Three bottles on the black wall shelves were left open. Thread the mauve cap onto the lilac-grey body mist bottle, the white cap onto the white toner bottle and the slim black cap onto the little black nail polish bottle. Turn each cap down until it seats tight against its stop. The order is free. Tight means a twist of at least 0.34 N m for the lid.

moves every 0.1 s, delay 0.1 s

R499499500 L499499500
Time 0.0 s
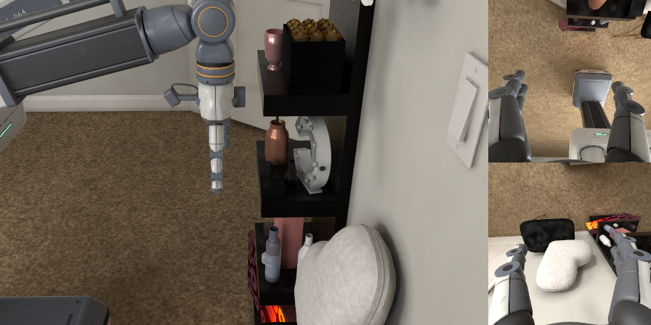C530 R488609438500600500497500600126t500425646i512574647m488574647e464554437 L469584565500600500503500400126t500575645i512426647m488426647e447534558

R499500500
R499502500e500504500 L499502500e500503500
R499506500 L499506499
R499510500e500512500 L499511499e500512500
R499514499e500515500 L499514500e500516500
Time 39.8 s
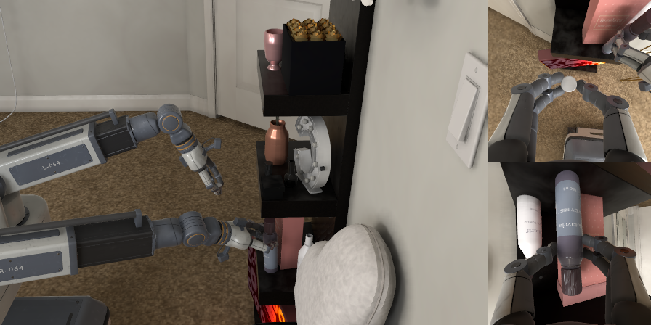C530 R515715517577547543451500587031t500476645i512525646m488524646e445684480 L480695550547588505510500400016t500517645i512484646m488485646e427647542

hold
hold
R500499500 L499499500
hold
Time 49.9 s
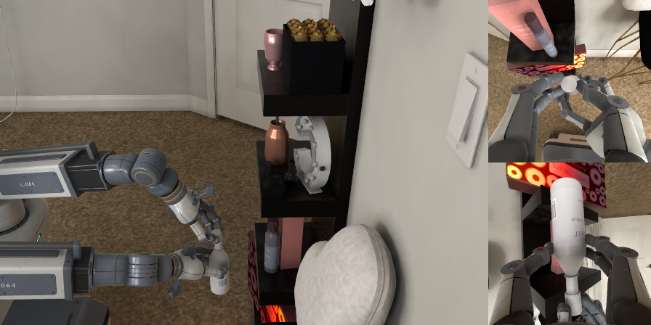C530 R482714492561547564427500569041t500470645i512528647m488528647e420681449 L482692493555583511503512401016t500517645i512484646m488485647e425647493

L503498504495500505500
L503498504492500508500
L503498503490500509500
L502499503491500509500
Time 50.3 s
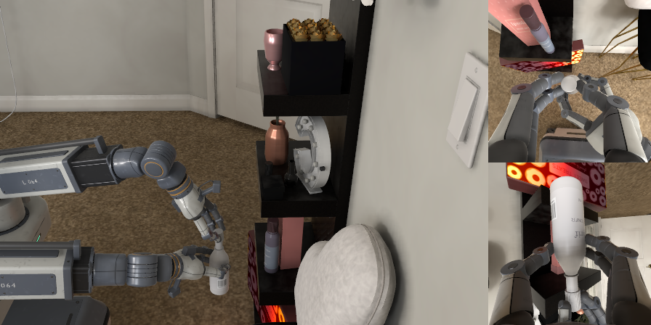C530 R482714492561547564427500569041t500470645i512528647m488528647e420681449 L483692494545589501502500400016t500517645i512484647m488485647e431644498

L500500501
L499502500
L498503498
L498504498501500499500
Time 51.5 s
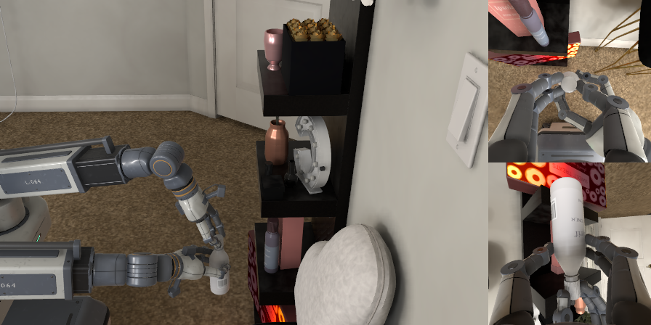C530 R482714492561547564427500569041t500470645i512528647m488528647e420681449 L483696493543590500502499400016t500517645i512484647m488485647e433646499

hold
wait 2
Lt500495498i500505498m500504498
Lt500498500i500501500m500501500
Lt500501500i500499500m500499500
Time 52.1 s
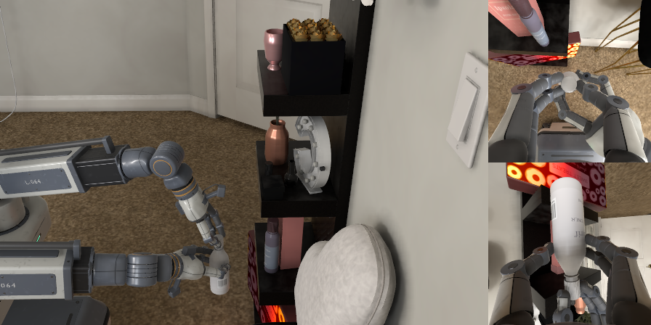C530 R482714492561547564427500569041t500470645i512528647m488528647e420681449 L483696493543590500502499400017t500518645i512483647m488485647e433646499

Lt500502500i500498500m500498500
Lt500503500i500496500m500496500
Rt500526491m500478493 Lt500504500i500495500m500494500
Lt500506500i500495500m500493500
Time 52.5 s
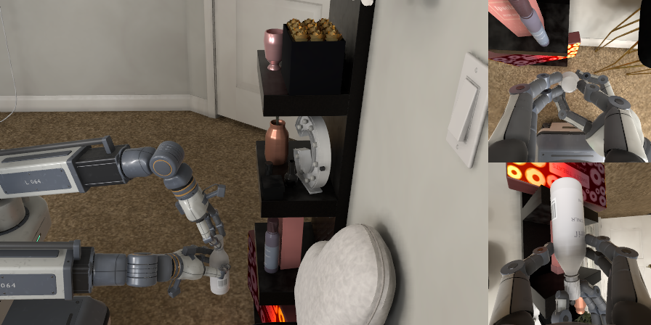C530 R482714492561547564427500569041t500470645i512528647m488528647e420681449 L483696493543590500502499400025t500522646i512479647m488480647e433646499

Lt500504500
hold
Li500499500
L500498500500499500500
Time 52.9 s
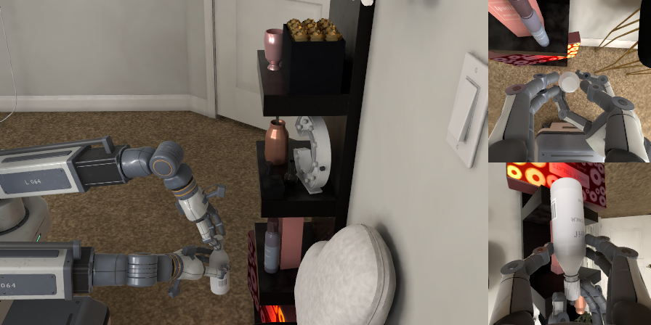C530 R482714492561547564427500569041t500470645i512528647m488528647e420681449 L483696493543590500502499400031t500525646i512477647m488477647e433646499

L500498500500497503500
L501498500500493507500
L502498499499488511500
L502498499498482514500
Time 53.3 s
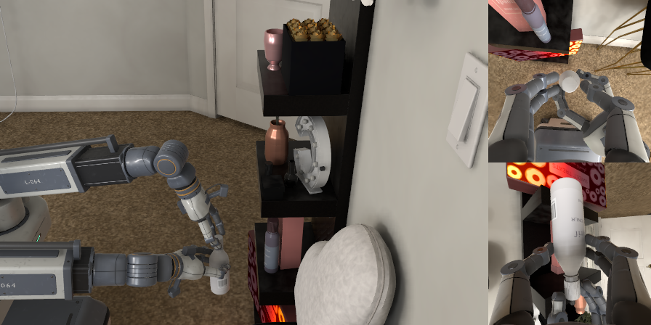C530 R482714492561547564427500569041t500470645i512528647m488528647e420681449 L483696493535594503511499401031t500525646i512476647m488476647e438644497

L502498500497478515500
L502498500496476514500
L502499500495474512500
L502499500495473510500
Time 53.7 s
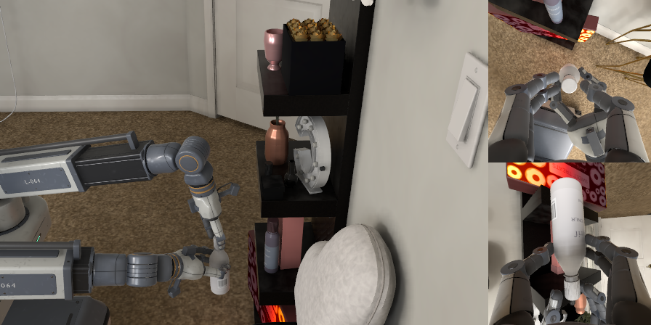C530 R482714492561547564427500569041t500470645i512528647m488528647e420681449 L484696493513599505547498412031t500525646i512476647m488476647e450641495

L502499501495472509500
L501498501495471507500
L500499501495469505500
L500499501495470504500
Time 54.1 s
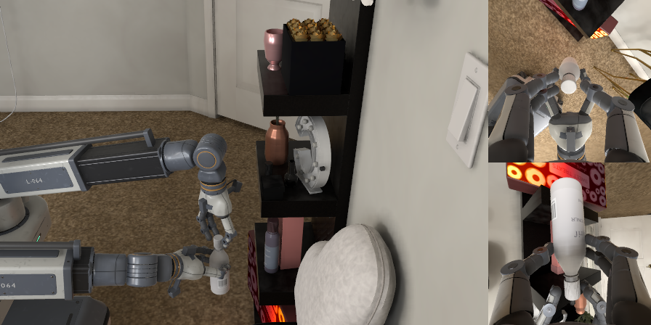C530 R482714492561547564427500569041t500470645i512528647m488528647e420681449 L484696494504600502575498434031t500525646i512476647m488476647e458640497

L500499501497475502500
L500498501498482501500t500495500i500505500m500505500
L499498500499490500500
Lt500495500i500505500m500505500
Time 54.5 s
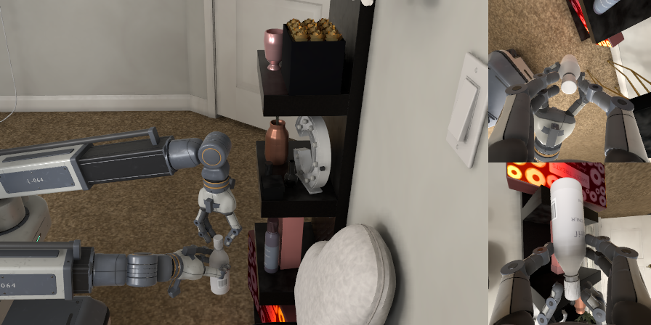C530 R482714492561547564427500569041t500470645i512528647m488528647e420681449 L484696494501600499590498457024t500521646i512480647m488480647e459640499

Lt500495500i500506500m500505500
Lt500495500i500505500m500505500
Lt500495500i500506500m500505500
Lt500501500i500506500m500501500
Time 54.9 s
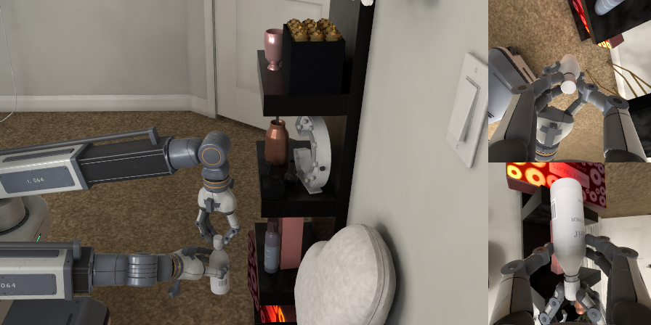C530 R482714492561547564427500569041t500470645i512528647m488528647e420681449 L484696494501600499590498457017t500518646i512484647m488483647e459640499

Lt500498499i500502499m500502499
Lt500487495i500508497m500509497
Lt500478490i500513494m500515494
Lt500480491
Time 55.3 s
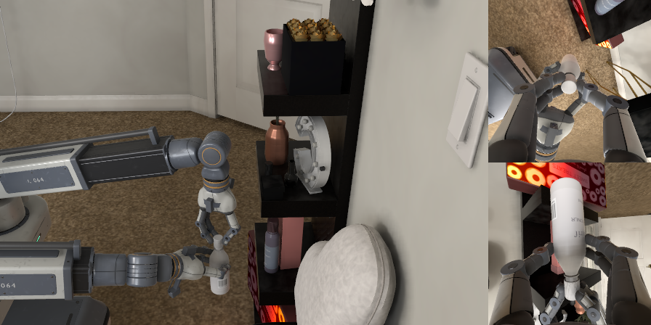C530 R482714492561547564427500569041t500470645i512528647m488528647e420681449 L484696494501600499590498457014t500516645i512486647m488484647e459640499

Li500513494
Lm500515494
hold
Lt500482492
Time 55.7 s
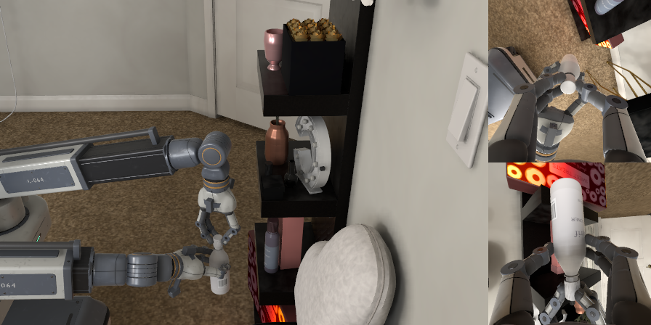C530 R482714492561547564427500569041t500470645i512528647m488528647e420681449 L484696494501600499590498457013t500516645i512487646m488484646e459640499

hold
L499498500500507500500
L500498500501518500500
L500499500501534499500
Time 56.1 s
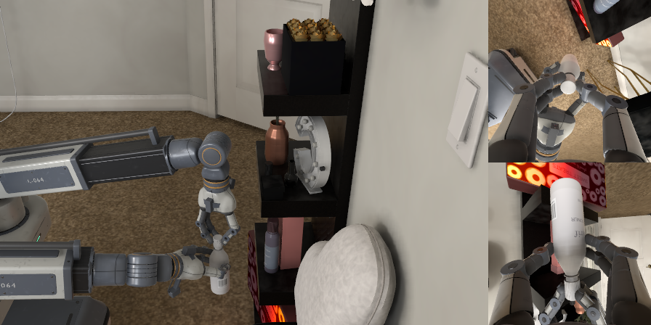C530 R482714492561547564427500569041t500470645i512528647m488528647e420681449 L484696494501600499585498448013t500516645i512487646m488485646e459640499

L499499499500548499500
L499499499500556499500
L499498499501559500500
L499499499501560499500t500480491i500515494m500517493
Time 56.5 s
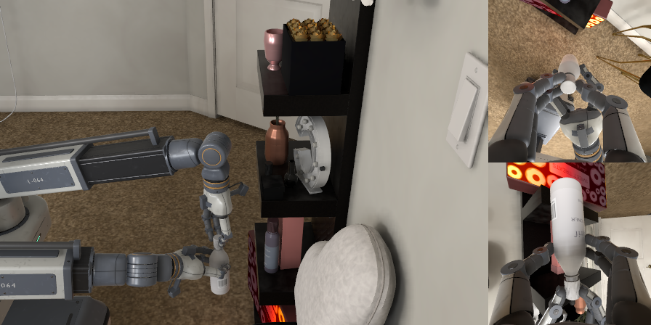C530 R482714492561547564427500569041t500470645i512528647m488528647e420681449 L484696493501600499530499405013t500516645i512487646m488485646e459641498

L499499499500560499500t500478489i500516493m500518492
L498499499500560499500t500476488i500518492m500520491
L498499499501560499500
L498498499501560499500
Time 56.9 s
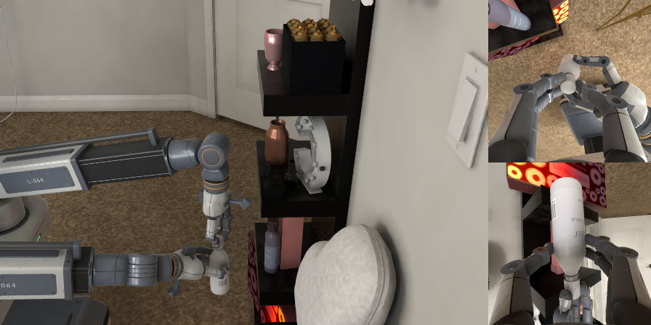C530 R482714492561547564427500569041t500470645i512528647m488528647e420681449 L484696493502600499442500419012t500515645i512487646m488485646e459641498

L499498500501560500500
L499499500500559500500
L498499500500559500500
R499499500 L498499500500560499500
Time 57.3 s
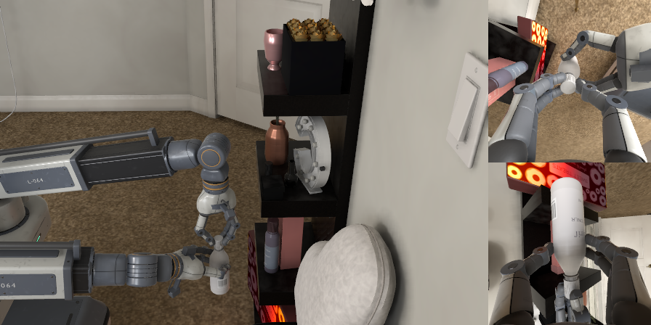C530 R482714492561547564427500569041t500470645i512528647m488528647e420681449 L484696493501600499403501477012t500515645i512487646m488485646e459641498

L498499501501560499500
L499499501501560499500
L499498501501560499500
L499498501500560500500
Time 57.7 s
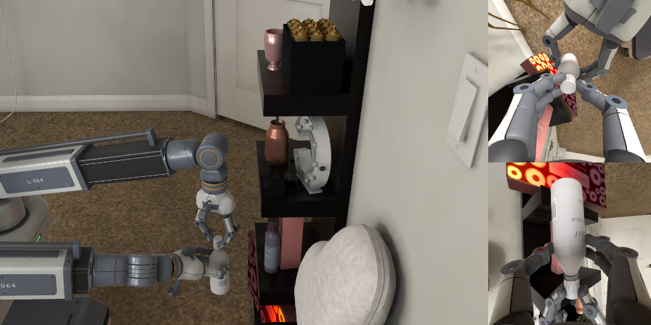C530 R482714492561547564427500569041t500470645i512528647m488528647e420681449 L483696493502600499417502556012t500515645i512487646m488485646e458641498

L499498501500560500500
L500499501501556500500
L500499501501552499500
L500499501501543499500
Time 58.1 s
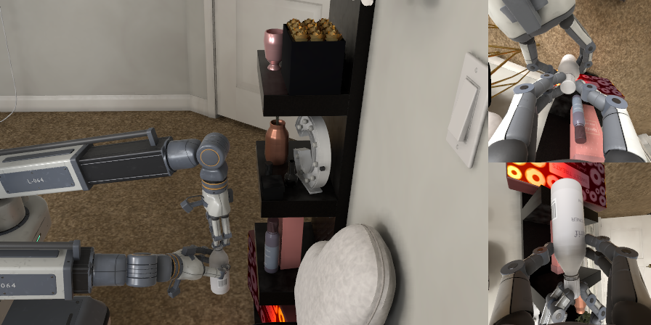C530 R482714492561547564427500569041t500470645i512528647m488528647e420681449 L483696494501600499487501599012t500515645i512487646m488485646e458641499

L500498501500534500500
L500498500500528500500
L500498500500526500500
L499498500501525499500
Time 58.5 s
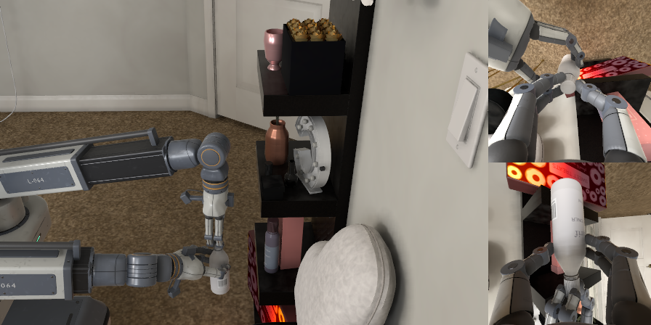C530 R482714492561547564428500569041t500470645i512528647m488528647e420681449 L484696494501600498522501598012t500515645i512487646m488485646e458641499

L499498501501525499500
L500498500500525500500
L500499500500526500500
L500499500500522500500
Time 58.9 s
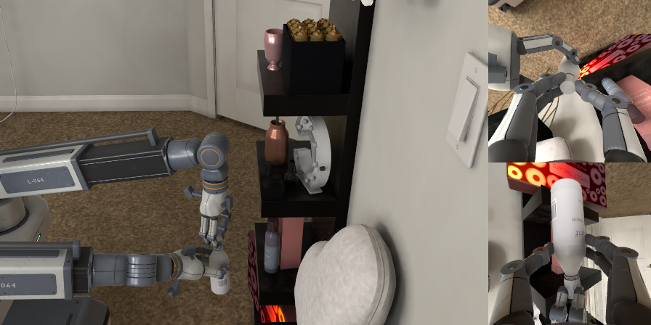C530 R482714492561547564428500569041t500470645i512528647m488528647e420681449 L484697494501600498553501585012t500515645i512487646m488485646e459641499

L499498500501516499500
R499498500500500500500 L499499500500499500500
hold
Rt500525492i500479493m500478492
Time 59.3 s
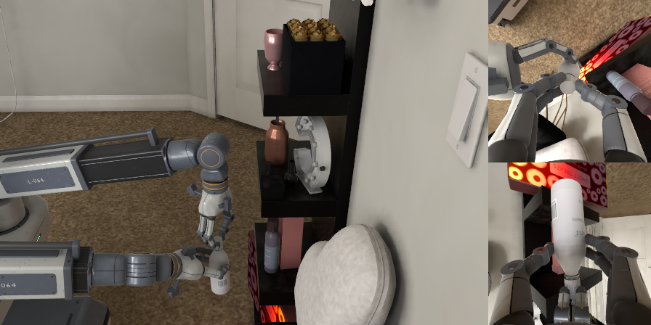C530 R482714492562547563429500570041t500471645i512528647m488529647e420681450 L484697494501600498558501582012t500515645i512487646m488485646e458641499

R500498500500498500500
hold
Lt500479490i500517493m500518493
Lt500490496i500508497m500508497
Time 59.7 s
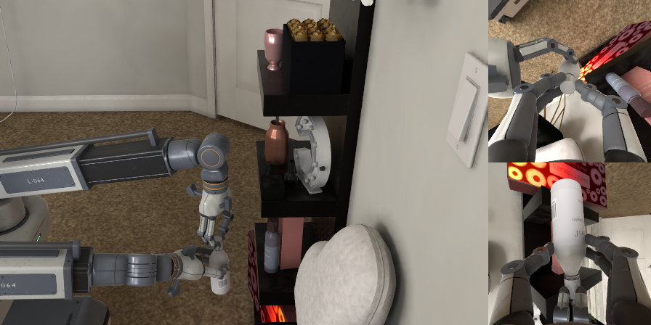C530 R482714492561547563428500569041t500471645i512528647m488528647e420681449 L484697494501600498558501582012t500515645i512487646m488485646e458641499

Lt500501500i500499500m500499500
Lt500502500i500498500m500498500
Lt500503500i500497500m500497500
Lt500503500i500497500m500496500
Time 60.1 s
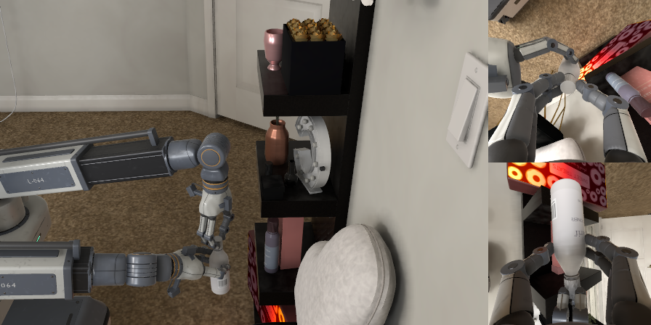C530 R482714492561547564428500569040t500470645i512528646m488528646e420681449 L484697494501600499558501581018t500518645i512484646m488482646e458641499

Lt500507500i500492500m500493500
Lm500492500
Lm500495500
L500498500m500499500
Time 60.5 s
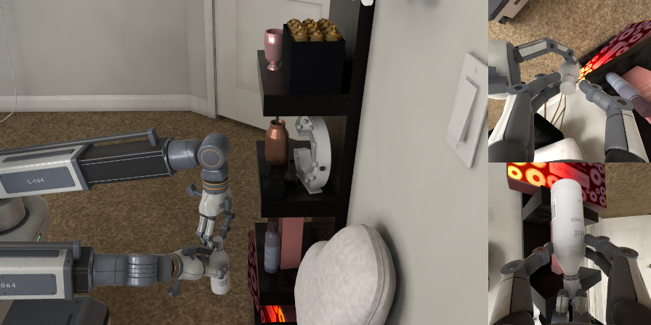C530 R482714492561547564428500569040t500470645i512527646m488528646e420681449 L484697494501600499558501581031t500524645i512477646m488475646e458641499

hold
L499491500
L499481500500499500500
R499498500500501500500 L499477503500487500500
